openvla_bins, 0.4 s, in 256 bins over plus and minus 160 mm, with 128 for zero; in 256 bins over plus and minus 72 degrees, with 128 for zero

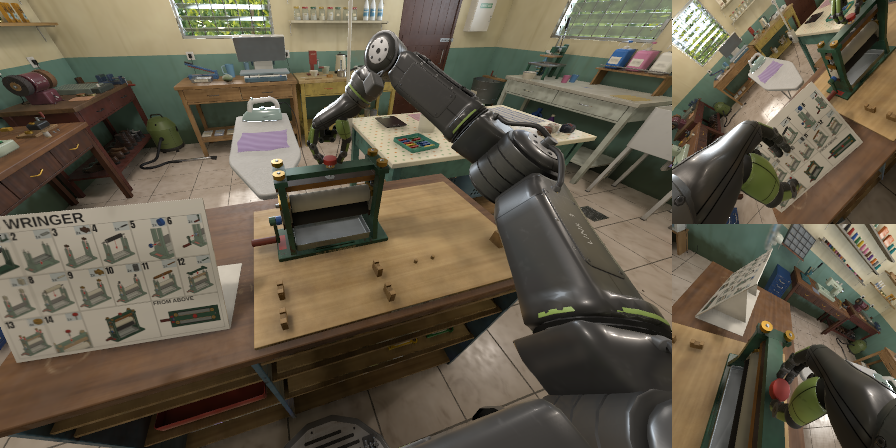R -14 -160 541, 0 75 67, -99 -9 10, 31, tips 15 24 124, 23 69 125, 6 70 125, -9 40 66, -22 39 60. L -407 43 233, 0 74 67, 1 67 -74, 40, tips 14 -20 124, 24 -74 126, 7 -75 125, -10 -40 66, -22 -40 59. Base. Head -16 42. Camera 528, 0 -74 -67

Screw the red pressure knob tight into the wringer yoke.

128 128 127 128 149 147 29 130 148 122 127 119 125 127 120 125 128 128 125 129 128 126 128 128 128 128 128 128 106 128 128 128 128 128 128 128 128 128 128 128 128 128 128 128 128 128 128 128 128
